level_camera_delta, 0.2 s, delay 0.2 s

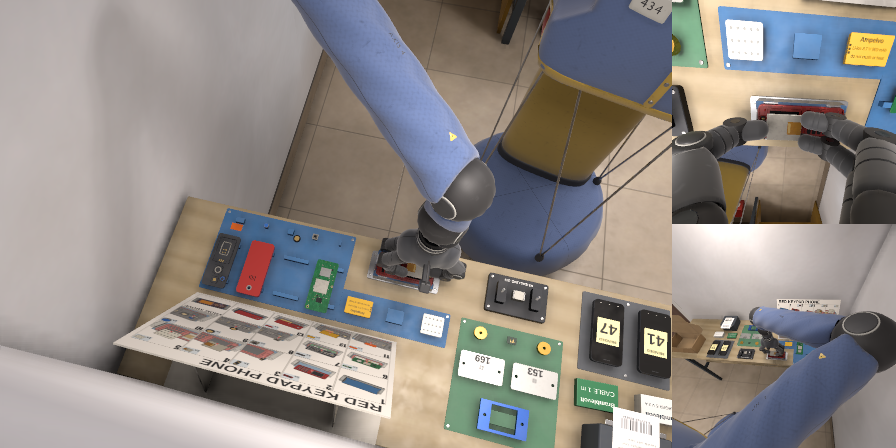R 139 974 303, -2 100 1, -97 -2 25, 36, tips 0 -30 159, 15 28 160, -15 28 160. Base. Camera 1012, -2 92 38, 100 3 0

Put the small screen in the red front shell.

R500504499498500501485t500503499i500498499m500497499 B500500500
